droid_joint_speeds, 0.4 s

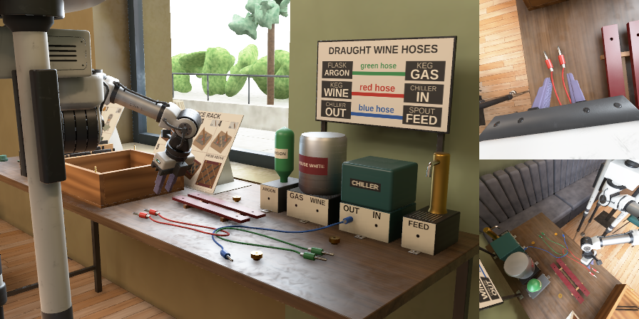R joints -74 107 107 122 -77 -89 -141, 624 226 96, -2 49 -87, 100 4 0, 31. Torso joints 672. Base. Camera -224 -923 454, 70 69 -19, 70 -71 0

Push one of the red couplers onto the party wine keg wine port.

[-0.17, -0.09, 0.15, -0.11, 0.07, 0.05, -0.10, 0.72, 0.001, 0.000, 0.000, 0.000]
